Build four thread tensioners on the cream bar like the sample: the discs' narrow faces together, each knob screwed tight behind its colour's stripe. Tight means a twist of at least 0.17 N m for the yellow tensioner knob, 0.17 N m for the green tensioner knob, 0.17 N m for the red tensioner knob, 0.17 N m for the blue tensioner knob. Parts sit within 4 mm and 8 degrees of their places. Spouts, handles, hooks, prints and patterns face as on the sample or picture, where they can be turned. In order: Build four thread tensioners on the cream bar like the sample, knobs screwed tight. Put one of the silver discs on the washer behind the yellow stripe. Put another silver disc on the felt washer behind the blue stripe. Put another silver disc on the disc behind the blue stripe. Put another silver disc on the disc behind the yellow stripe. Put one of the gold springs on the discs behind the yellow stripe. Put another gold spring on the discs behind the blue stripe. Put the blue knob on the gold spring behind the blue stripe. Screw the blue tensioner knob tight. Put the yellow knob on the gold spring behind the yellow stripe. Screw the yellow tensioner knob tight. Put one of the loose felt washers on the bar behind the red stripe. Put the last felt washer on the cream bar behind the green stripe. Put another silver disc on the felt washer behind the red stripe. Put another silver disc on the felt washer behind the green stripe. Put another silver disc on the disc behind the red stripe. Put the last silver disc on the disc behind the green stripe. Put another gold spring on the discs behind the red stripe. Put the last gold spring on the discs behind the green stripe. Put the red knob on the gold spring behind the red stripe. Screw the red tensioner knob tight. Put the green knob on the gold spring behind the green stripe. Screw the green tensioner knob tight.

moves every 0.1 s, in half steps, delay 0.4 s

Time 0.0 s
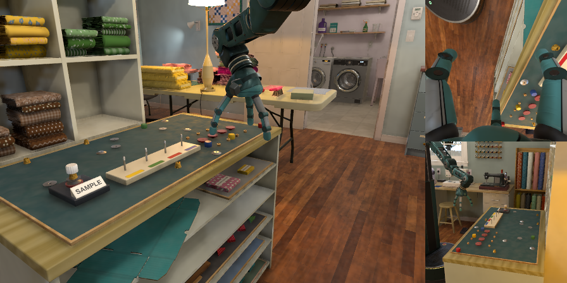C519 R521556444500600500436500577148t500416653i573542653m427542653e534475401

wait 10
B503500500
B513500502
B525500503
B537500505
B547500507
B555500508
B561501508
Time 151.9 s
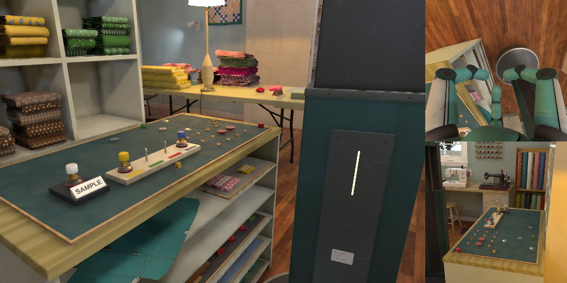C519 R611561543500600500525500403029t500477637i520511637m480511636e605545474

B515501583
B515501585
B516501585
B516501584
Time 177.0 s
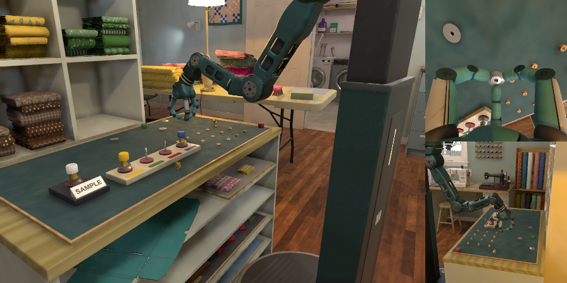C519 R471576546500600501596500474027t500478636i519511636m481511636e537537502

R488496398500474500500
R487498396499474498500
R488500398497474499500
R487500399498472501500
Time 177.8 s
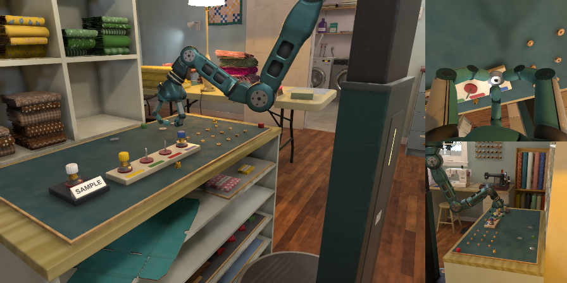C519 R465570499500600501599500512027t500478636i519511636m481511636e539542485

R493510445498486501500
R496516469
R499520491500498500500
R500514500498498501500
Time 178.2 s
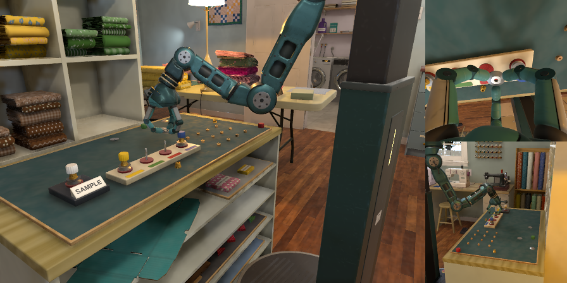C519 R462570478500600501595499532027t500478636i519511636m481511636e538542479

hold
hold
hold
hold
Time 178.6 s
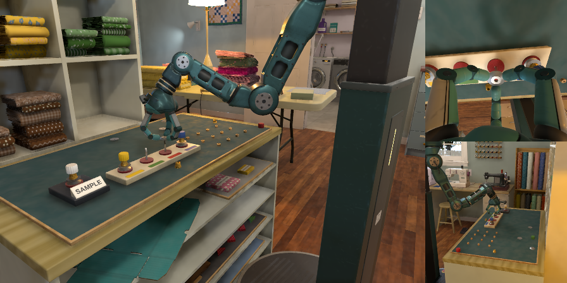C519 R461574473500600501593500536027t500478636i519511636m481511636e538542477

R500502500
R500506500
R500508500
R500512500
R500516500
R500522500
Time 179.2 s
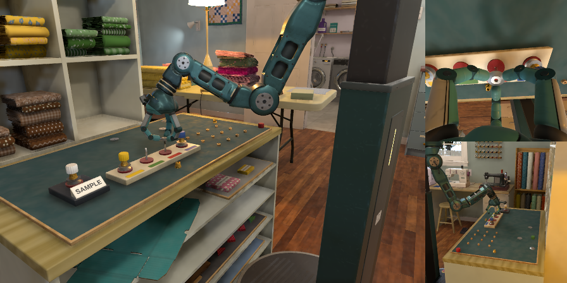C519 R461574473500600500593500536027t500478636i519511636m481511636e539542477

R500524500
R500526500
R500524500
R500518500t500502499i494497497m506497497
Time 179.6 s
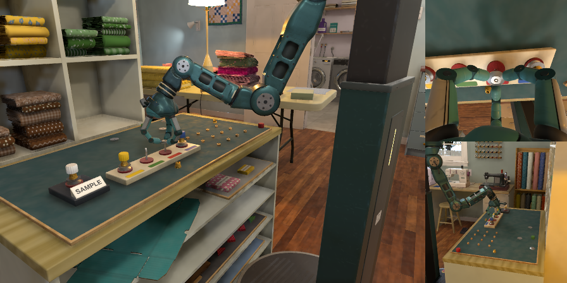C519 R461577473500600500593500536027t500478636i519511636m481511636e540543477

R500512500t500501500i498499499m502499499
R500508500t500499500i501500500m499500500
Rt500498500i501501500m499501500
Rt500497500i502501500m498501500
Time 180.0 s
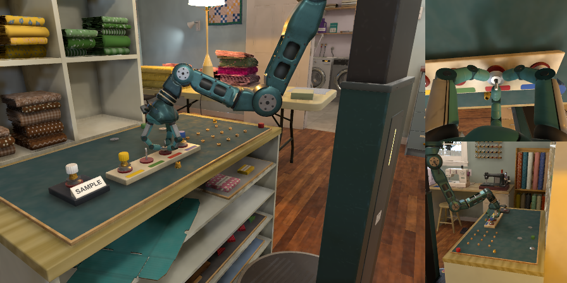C519 R461582473500600500593500536027t500478636i519511636m481511636e541543477

Rt500497500i503502500m497502500
Rt500497500i503502500
hold
R500496500t500498500i503502500m498501500
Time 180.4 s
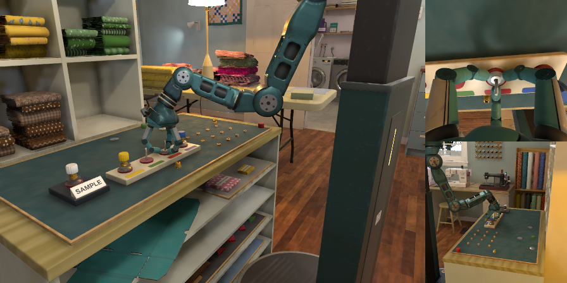C519 R461584473500600500593500536028t500477636i519511636m480511636e542543477

R500482500t500494501i507504502m494504502
R499466506500502500500t500490506i511506509m489506509
R496448517501506502500t500486515i513508515m487508515
R494438530499510503500
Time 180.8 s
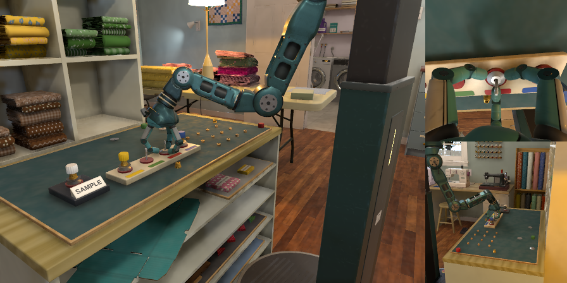C519 R461584473500600500593500536035t500474636i522513636m477513636e542543477

R489436553497516507500
R484440570498520508500
R481448584499524510500
R479458592498526511500t500499499
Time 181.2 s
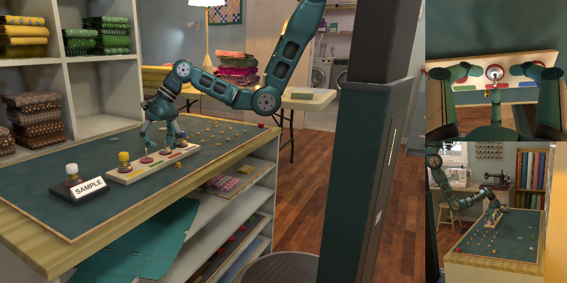C519 R461579474500600500594501535052t500466640i530517642m470517642e540543477

R478468598498528511500t500499500
R478474598499526513500t500499500
R476478599502526513500
R476482599502526513500
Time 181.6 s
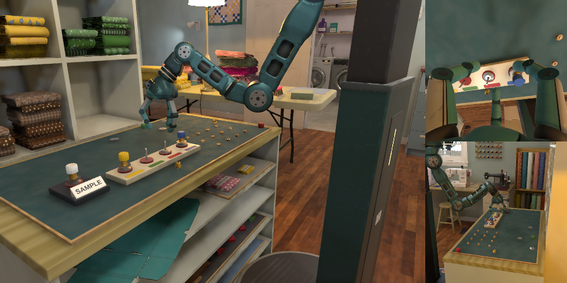C519 R457564489493600499598507520069t500458652i538522651m462522651e535541482

R477484601502524513500
R477488601502522513500
R477490601502522513500
R477492601502522513500
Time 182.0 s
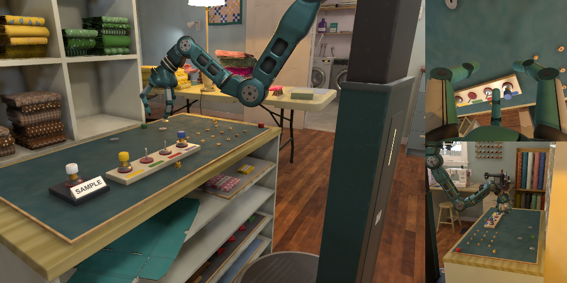C519 R452558510483599500599517500070t500457651i538522652m463522652e532538490

R477496601503520515500
R477496601504518514500
R477496601504518514500
R477498601504518514500
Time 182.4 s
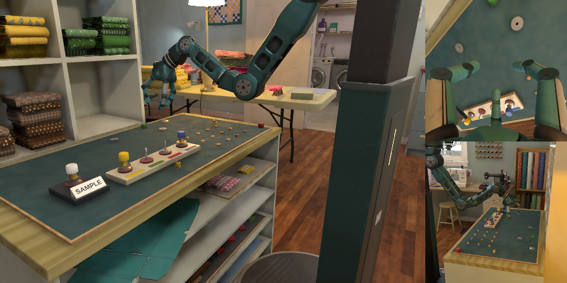C519 R447555533474597504595526483070t500457651i538522652m463522652e530534499

R477500601504518514500
R478502598504516514500
R477504593503514512500
R480504582503512512500
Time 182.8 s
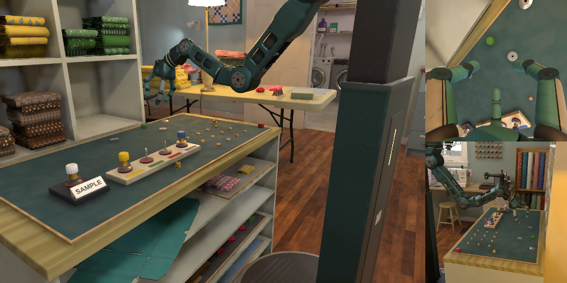C519 R442554555465593510588536470070t500457651i538522652m463522652e527529508

R483506566504508509500
R488510548503506508500
R494514528
R498518508501502502500
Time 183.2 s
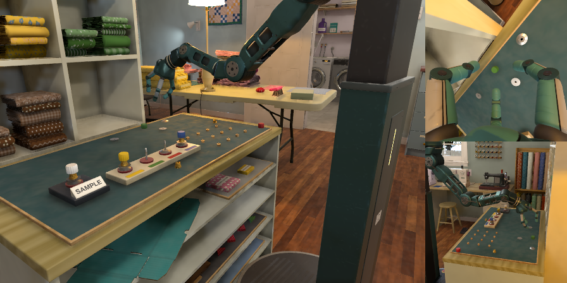C519 R437554577458590516580544460070t500457651i538522652m463522652e523521517

R498512501
hold
hold
hold
